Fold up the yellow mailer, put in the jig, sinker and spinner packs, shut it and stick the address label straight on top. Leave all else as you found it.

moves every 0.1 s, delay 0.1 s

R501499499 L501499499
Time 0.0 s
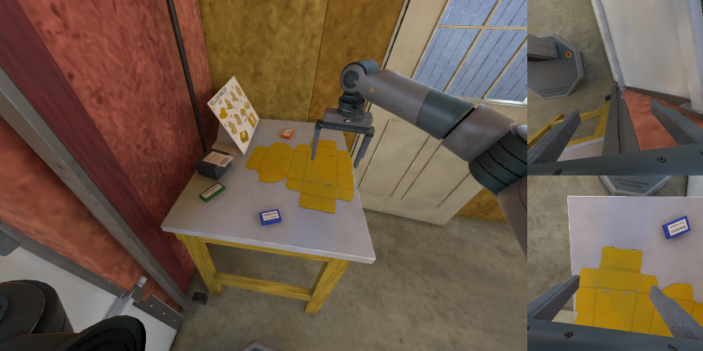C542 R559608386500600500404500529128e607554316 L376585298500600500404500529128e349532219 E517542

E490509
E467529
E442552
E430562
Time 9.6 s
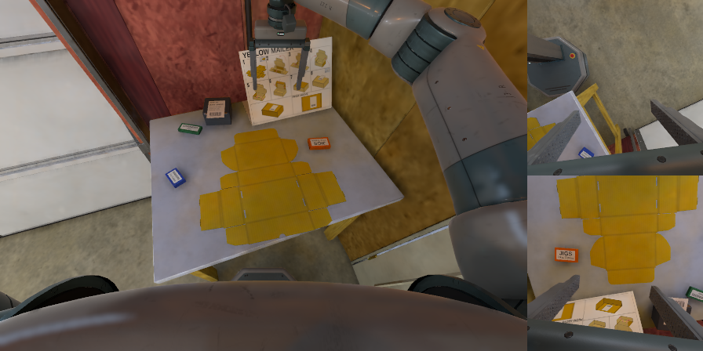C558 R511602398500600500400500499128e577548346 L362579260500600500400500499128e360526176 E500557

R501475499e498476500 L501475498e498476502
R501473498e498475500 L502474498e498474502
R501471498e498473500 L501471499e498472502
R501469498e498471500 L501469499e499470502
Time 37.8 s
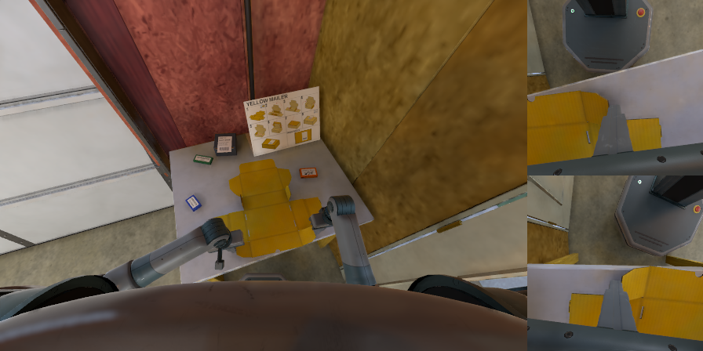C558 R558720317489599498403489478000e574661234 L471721297510599502403511478000e393649250 E500557

R462481491499500505500 L538480507
R463487491 L538486507
R464495491500500501500 L537494507500500499500
R464502491 L536502506
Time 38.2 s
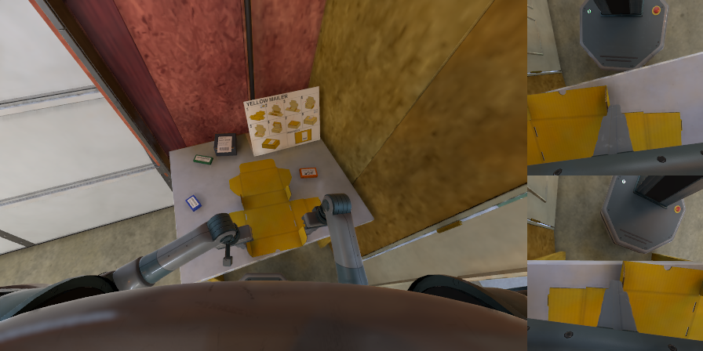C558 R546714314484599497404484479000e568662233 L483714299516599504404517479000e399652252 E500557

R467509492 L533509506e529509512
R469515493 L531516506
R474522494 L526521505
R478526494 L522526504
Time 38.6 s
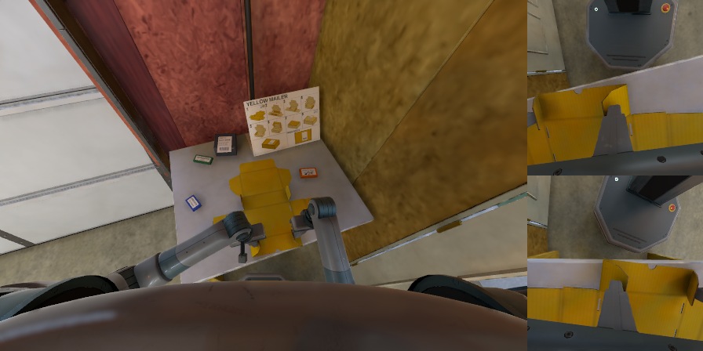C558 R535718311484599496404483478000e561662231 L494718302516599503404517478000e409655256 E500557

R484527496 L515527502
R490526497 L510526501
R495520498 L505520500
R498512499 L502512500
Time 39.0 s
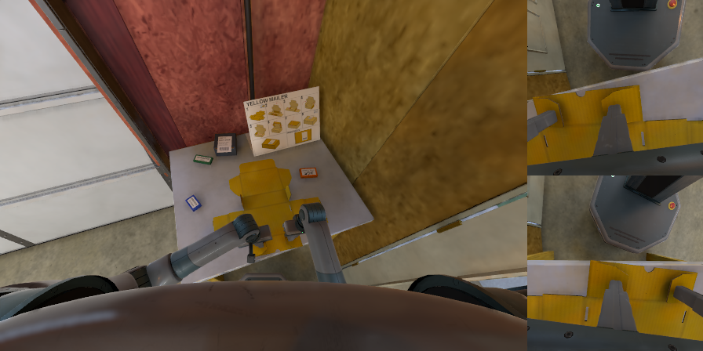C558 R530726310484599496404483478000e558662230 L499726303516599503404517478000e415657257 E500557

R500502499 L501501499
R502492500 L498491499
R510478501 L490478497
R520465503 L480465495
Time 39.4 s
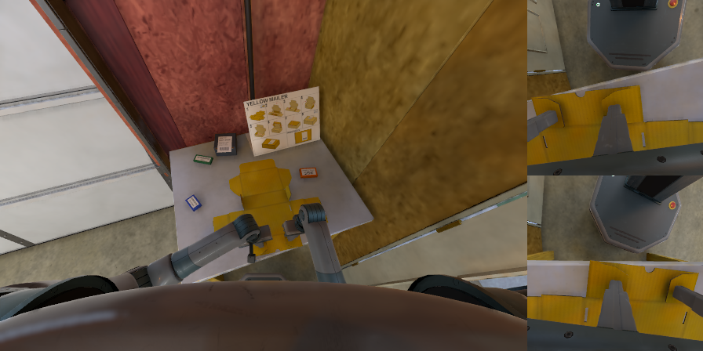C558 R530726310484599496404483478000e558661230 L498726303516599504404517478000e415657256 E500557

R532463505 L468463491e466489497
R538470506 L462470489500501500500
R532482507 L467482489500504501500
R522491507500500499500 L476491490501509503500
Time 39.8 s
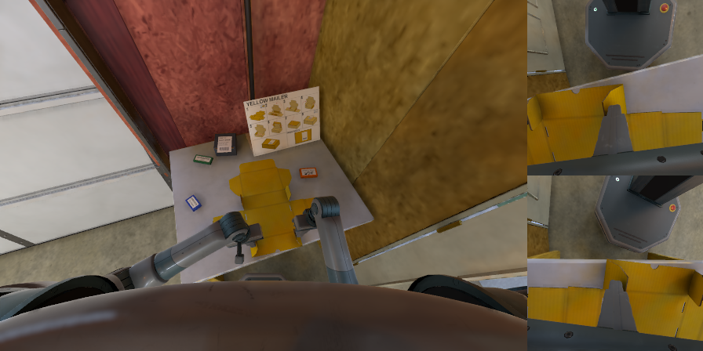C558 R540715313483599497404483478000e563662231 L489715301517599504404517479000e406654255 E500557

R514496508500500498500 L483496488501515504500
R513497509501500496500 L484496486502519505500
R515497512501500495500 L483497484501522506500
R515497514501500494500 L485497483502523506500
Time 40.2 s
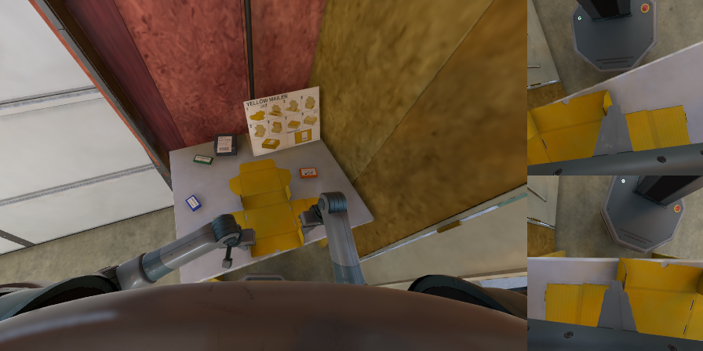C558 R545713315486599497403486478000e566662234 L482713297513599503401513495000e399651255 E500557

R509499518501500493500 L492501483502524505500
R502501520502500493500 L501504481502524504500
R493503519502500494500 L509506480501524502500
R488503517502500495500 L513507480501524502500
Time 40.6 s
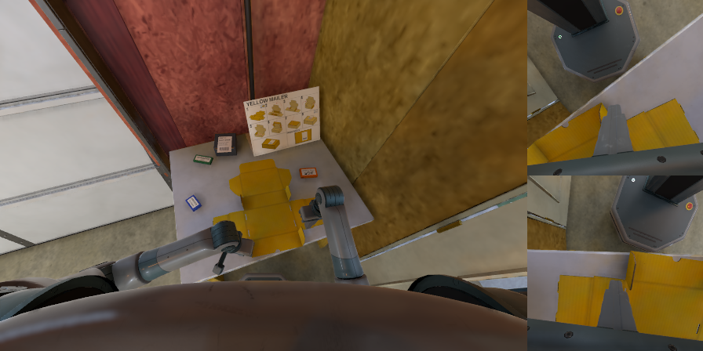C558 R548713321493600498403493478000e568662240 L480714291508600502403507522000e396649258 E500557

R487503515501500495500 L514508479501524501500e507500511
R488502512501500496500 L514508479502523501500
R491502510501500497500 L512507482502520501500
R493501506501500498500 L510505485501516501500
